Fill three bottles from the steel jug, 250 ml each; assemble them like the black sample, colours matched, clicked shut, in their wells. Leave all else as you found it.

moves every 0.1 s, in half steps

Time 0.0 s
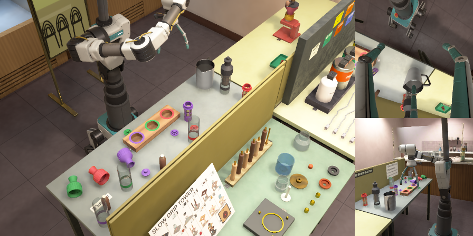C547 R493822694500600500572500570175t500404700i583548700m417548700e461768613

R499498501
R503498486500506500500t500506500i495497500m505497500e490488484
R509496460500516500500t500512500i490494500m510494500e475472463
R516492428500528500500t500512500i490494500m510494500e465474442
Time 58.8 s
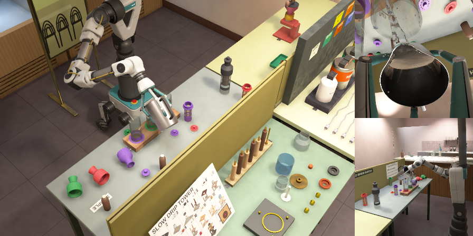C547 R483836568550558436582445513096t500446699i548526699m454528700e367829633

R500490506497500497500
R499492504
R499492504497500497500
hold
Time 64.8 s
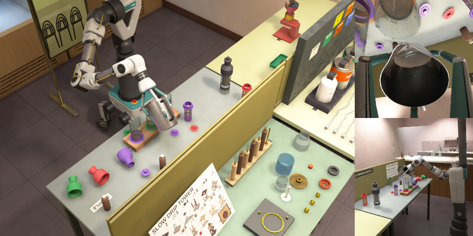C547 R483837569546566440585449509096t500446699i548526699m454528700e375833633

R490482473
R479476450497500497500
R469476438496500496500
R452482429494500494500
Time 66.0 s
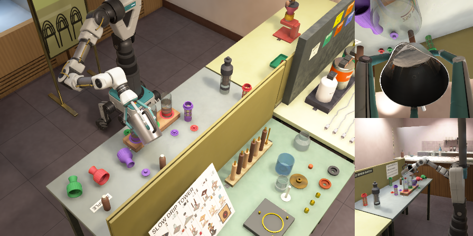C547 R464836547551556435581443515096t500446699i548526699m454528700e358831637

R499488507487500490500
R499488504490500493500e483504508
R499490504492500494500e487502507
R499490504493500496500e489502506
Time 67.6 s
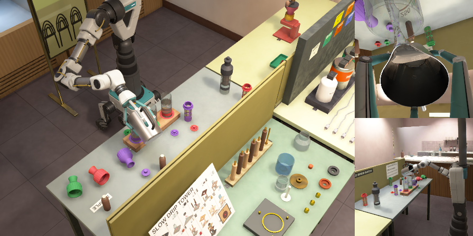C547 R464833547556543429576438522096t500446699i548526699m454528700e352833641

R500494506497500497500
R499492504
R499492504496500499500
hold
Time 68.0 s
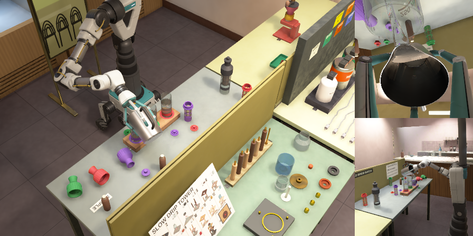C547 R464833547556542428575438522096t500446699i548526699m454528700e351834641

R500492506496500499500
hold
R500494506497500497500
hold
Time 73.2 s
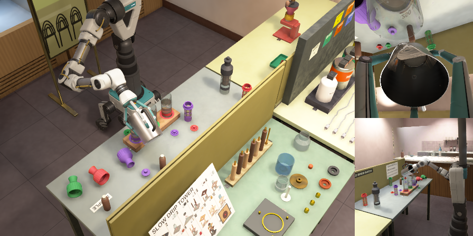C547 R464834547553550432579441518096t500446699i548526699m454528700e356835640

hold
hold
hold
hold
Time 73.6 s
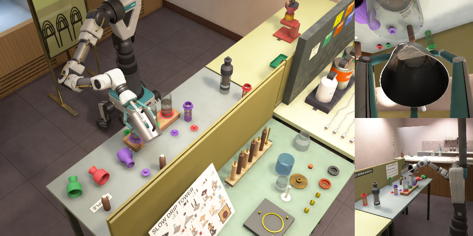C547 R464834547553550432579441518096t500446699i548526699m454528700e356835640

hold
hold
hold
hold
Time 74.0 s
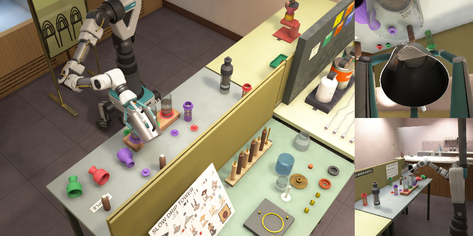C547 R464834547553550432579441518096t500446699i548526699m454528700e356835640

hold
hold
hold
hold
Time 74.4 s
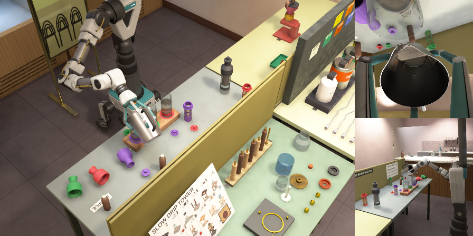C547 R464834547553550432579441518096t500446699i548526699m454528700e356835640

hold
hold
hold
hold
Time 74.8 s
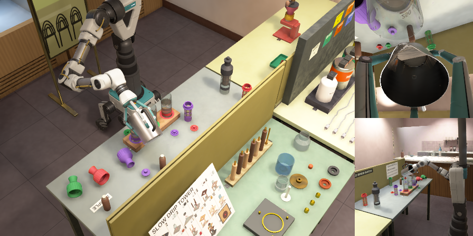C547 R464834547553550432579441518096t500446699i548526699m454528700e356835640

hold
hold
hold
hold
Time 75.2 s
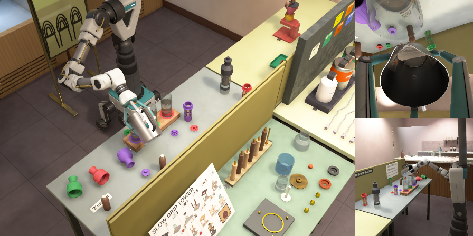C547 R464834547553550432579441518096t500446699i548526699m454528700e356835640

hold
hold
hold
hold
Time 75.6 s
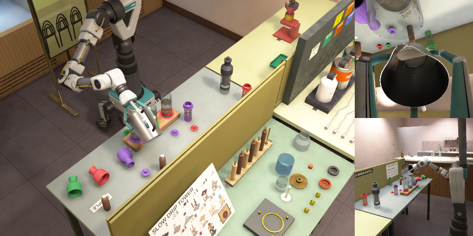C547 R464834547553550432579441518096t500446699i548526699m454528700e356835640

hold
R506486494506500503500
R514476486510500507500
R524452487511492514500
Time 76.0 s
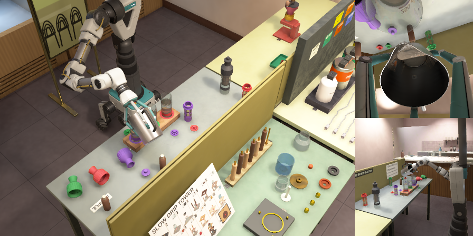C547 R465833545552554434580442516096t500446699i548526699m454528700e359834638

R528436500508484520500
R535426530504474521500
R542430559500466523500
R551446582497462523500
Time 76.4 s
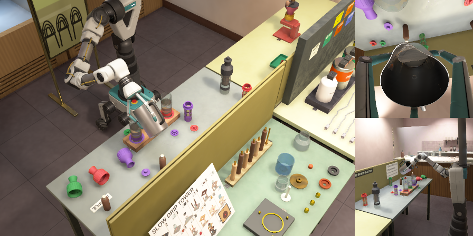C547 R472823550554562443584453528096t500446699i548526699m454528700e368827632

R555458592494460523500
R559474596494460523500
R561482598494458523500
R559490599494458523500
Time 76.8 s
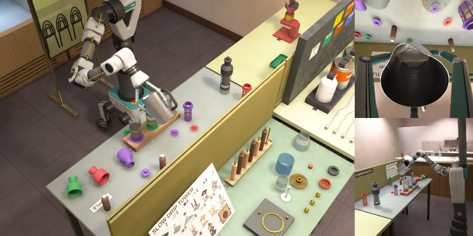C547 R482820567557568455580465549096t500447699i548527699m454529700e375823629

R559494599494458523500
R561498601496460521500
R559502599497460523500
R559506599497460523500
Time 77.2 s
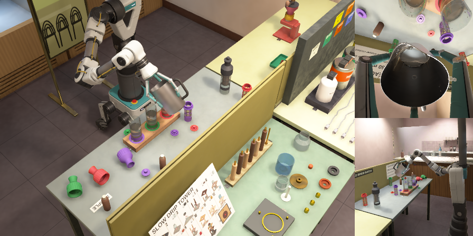C547 R493821584557575467570477568096t500447699i548527699m454529700e383821628

R559508599496458524500
R559510599494458523500
R559512599494458523500
R558514601497460523500
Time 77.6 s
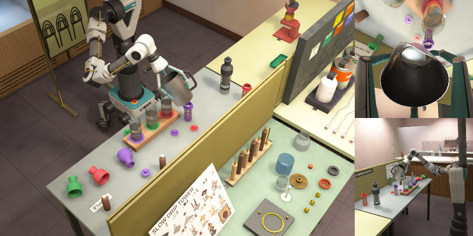C547 R503824601553582478554488584096t500447699i548527699m454529700e394820627

R558516601497460523500
R558518601497460523500
R556520599496460521500e564476504
R556520599496460521500e561470504
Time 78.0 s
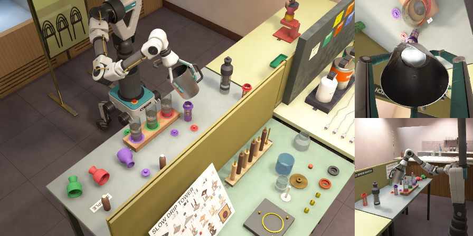C547 R512828619545589488533496594096t500447699i548527699m454529700e407817628

R556522599494458523500e559458503
R556526599496458524500e568462509
R555528598496460524500e566458510
R554528599496460521500e572466519
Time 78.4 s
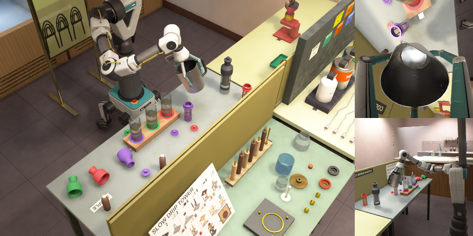C547 R521834636534594495510502600096t500447699i548527699m454529700e419810629

R554530599496460521500e572464521
R552532601496460521500e579468528
R554536599496460521500e583476536
R551538599497460523500e585474540
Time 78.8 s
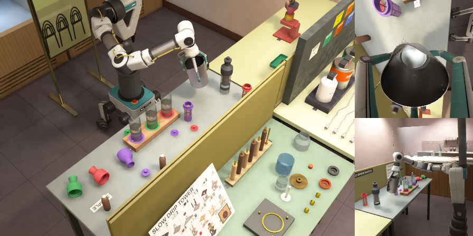C547 R530841653521598499485504599096t500447699i548527699m454529700e433804634

R549540598496460521500e583476544
R548546596496460521500e588478551
R546550595496460521500e588494560
R542560591496460521500
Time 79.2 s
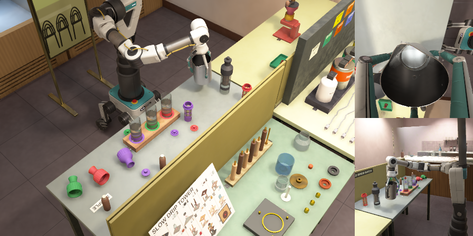C547 R537850669508600501462502592096t500447699i548527699m453529700e448801642

R538568584496464518500
R528572565496476513500
R517566545
R507554524
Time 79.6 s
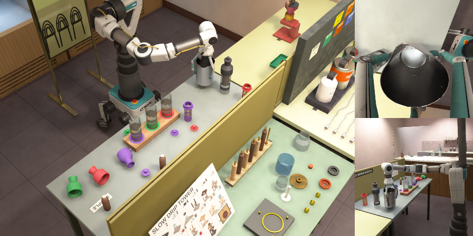C547 R542862679500600499450501586096t500447699i547527699m453529700e458804652

R501542510
R500532506501500499500
R499528504t500526497i467481494m533480494
R499520504500500500500t500509499i489493499m511493499
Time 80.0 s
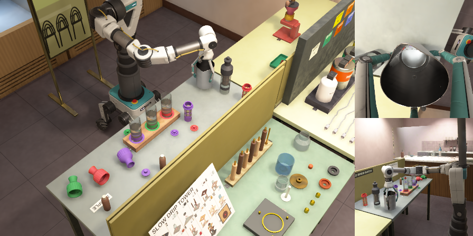C547 R542869680500600500449501586096t500446699i548527699m453529700e458808652

R500510503t500499500i501500500m499500500
Rt500499500i501501500m499501500
Rt500499500i501501500m499501500
Rt500499500i501501500m499501500
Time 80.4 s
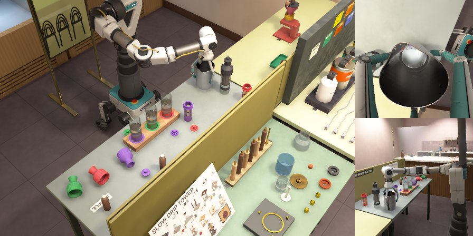C547 R542870680500600499449501586101t500444699i550528699m451530699e458809652

Rt500494500i504503500m495502500
Rt500488500i509505500m490505500
Rt500488500i509506500m490505500
Rt500493501m494503500
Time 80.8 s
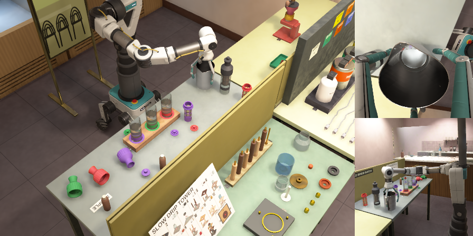C547 R542870680500600499449501586124t500431699i559534699m441535700e458809652

hold
R499500501
hold
hold
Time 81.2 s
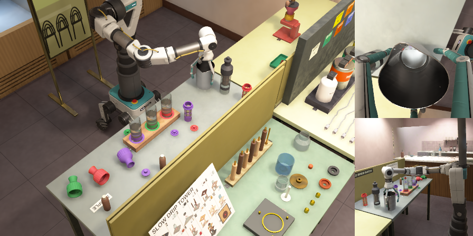C547 R542870680500600499449501586126t500430700i560535699m441535700e458809652

R499476504
R499450504
R500416503
R500398503e508438500
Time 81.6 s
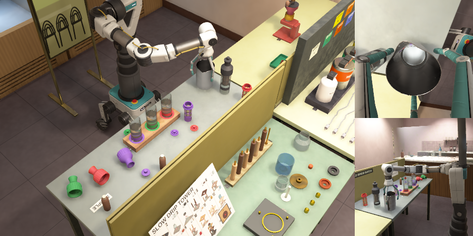C547 R542861680500600499450501586126t500430700i560535699m441535700e458806652

R500386503e510422501
R499386504e508412503
R499402504e503420503
R500424503e501438504
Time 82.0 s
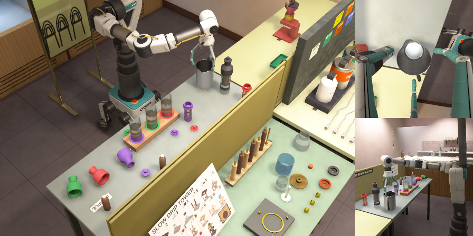C547 R542843680500600499449501586126t500430700i560535699m441535700e459792652

R500456503
hold
hold
hold
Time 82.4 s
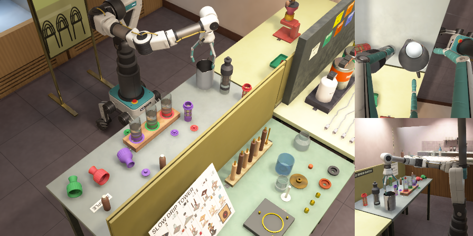C547 R542840680500600499449501586126t500430700i560535699m441535700e459787652

hold
B505496500
B512488500
B521479500
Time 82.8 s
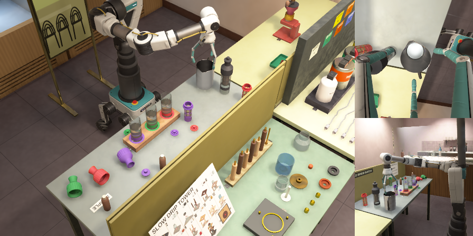C547 R543840677500600499449501586126t500430700i560535699m441535700e460787649

B529470500
B537463500
B542458500
B546456500
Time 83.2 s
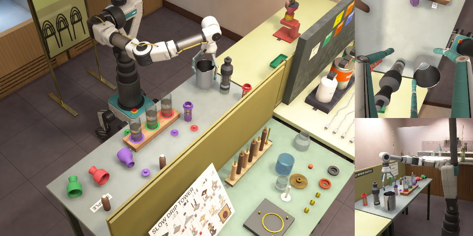C547 R543840653500600499450501586126t500430700i560535699m441535700e460787628

B547455500
B547455500
B545456500
B542459500
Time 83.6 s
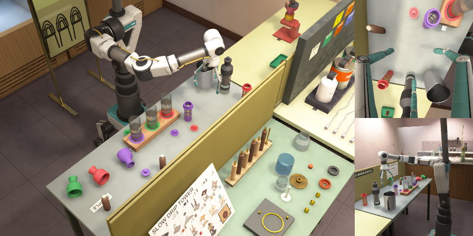C547 R545840625500600499449501586126t500430700i560535699m441535700e462787601

B537464500
B530471500
B522479500
B513488500
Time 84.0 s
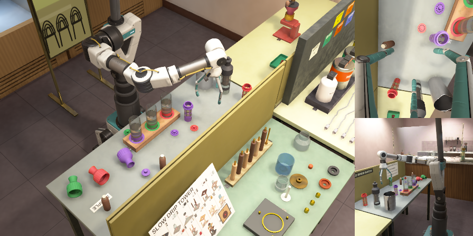C547 R545840609500600500449501586126t500430700i560535699m441535700e464787583

hold
hold
hold
hold
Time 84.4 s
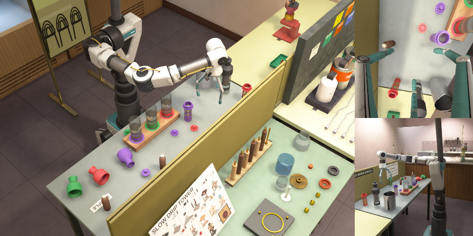C547 R546840610500600499449501586126t500430700i560535699m441535700e464787582

hold
hold
hold
hold
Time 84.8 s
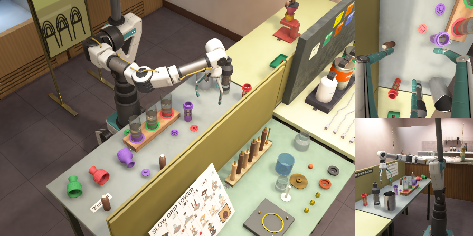C547 R546840609500600499450501586126t500430700i560535699m441535700e463787581

hold
R480500483500504500500i499499500m501499500
R458502460499508499500t500506500i494496500m505496500e455490457
R431502431499512499500t500511500i489494500m510494500e428490436
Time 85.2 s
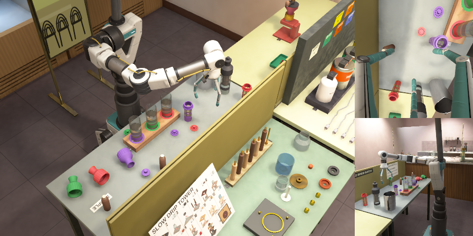C547 R542840604501600499452501588118t500434700i556532699m444533700e460787578

R417502414499514499500t500511500i489494500m510494500e407496426
R408504405501516499500t500511500i489494500m510494500
R407506404501516499500t500511500i489494500m510494500
R407504404500516500500t500511500i490494500m510494500
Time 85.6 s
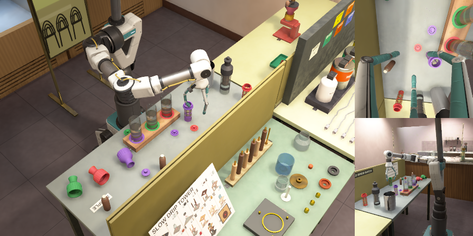C547 R527841588502600499460502592086t500449700i542524699m457525700e444787566

R408504405500516500500t500512500i490494500m510494500
R408502405499516499500t500512500i490494500m510494500
R408504402499516499500t500512500i490494500m510494500
R408502402499516499500t500512500i490494500m510494500
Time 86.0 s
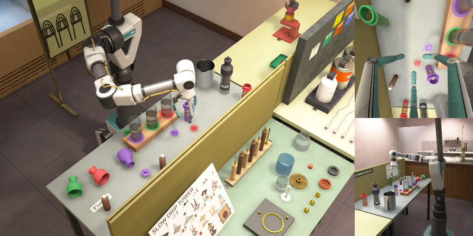C547 R511842571503600498469503595057t500465700i529517699m469518700e425789557

R408502402500516500500t500513500i490494500m511494500
R410502404500516500500t500512500i490494500m511494500
R408502402500516500500t500505499i494497499m506497499
R408500402497516500500t500514495i482490494m517490494
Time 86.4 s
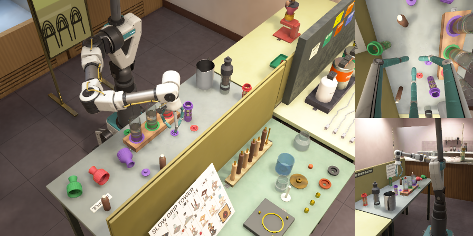C547 R495843553504600498478502598031t500478699i518511699m481511699e408790553

R408500402497516500500t500503499i498499499m502499499
R408500402499516499500t500509498i491494497m510494497
R408500402499516499500t500494503i508504504m493504504
R408500402499518499500
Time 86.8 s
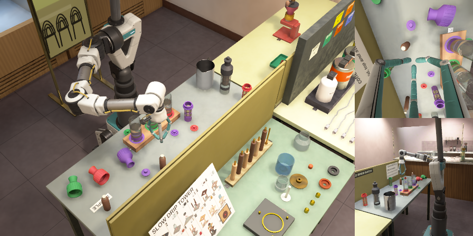C547 R479843536504600497488503599019t500483698i513507698m486508698e392791552

R408498402499518499500m493504503e426496505
R408500402499516499500
R408498402499516499500i501501500
R408500402499516499500
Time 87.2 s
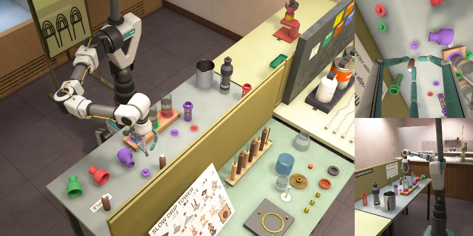C547 R464844518505600497498503600029t500479700i518510700m482510700e380791553

R408498402499516499500
R408500402497516500500
R410500404497516500500
R408500402497516500500
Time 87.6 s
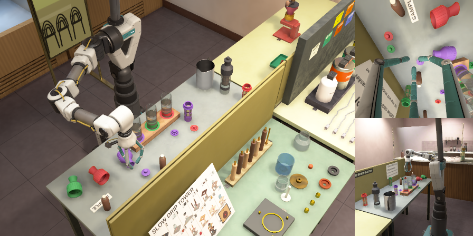C547 R448844501505600496508504600029t500479700i518511700m482510700e373791554

R410500404499516499500
R407502404499518499500
R407506404497518497500
R408514405497516500500
